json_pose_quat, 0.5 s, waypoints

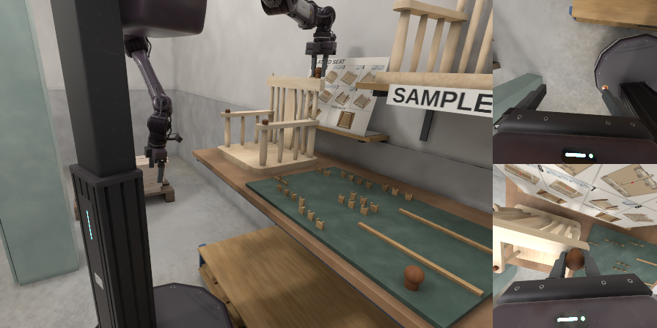R 712 -141 1157, 0 -1 -100, 4 -100 1, 31. L 187 270 758, -1 23 -97, -29 -93 -21, 110. Base. Camera -383 -686 1162, 73 61 -32, 65 -76 3
{"right": {"position": [0.712, -0.141, 1.157], "rotation": [0.003, 1.000, 0.022, 0.000], "gripper": 0.031}, "left": {"position": [0.187, 0.270, 0.758], "rotation": [0.112, -0.983, 0.146, 0.020], "gripper": 0.110}, "base": [0.000, 0.000, 0.000]}

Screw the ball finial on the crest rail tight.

{"right": {"position": [0.713, -0.141, 1.157], "rotation": [-0.001, 0.875, -0.484, 0.002], "gripper": 0.000}, "left": {"rotation": [0.113, -0.983, 0.146, 0.021]}}
